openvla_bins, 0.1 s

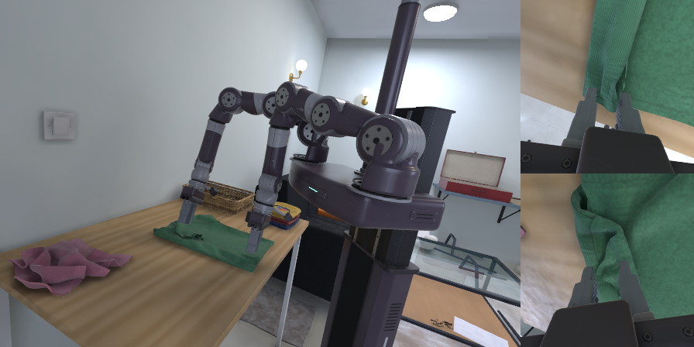R -285 177 945, -28 94 -22, 24 28 93, 28. L -25 247 829, -26 97 1, 28 7 96, 26. Base. Camera 463, 14 -97 -19

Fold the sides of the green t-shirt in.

128 125 122 134 130 125 75 127 127 124 133 128 131 69 128 128 128
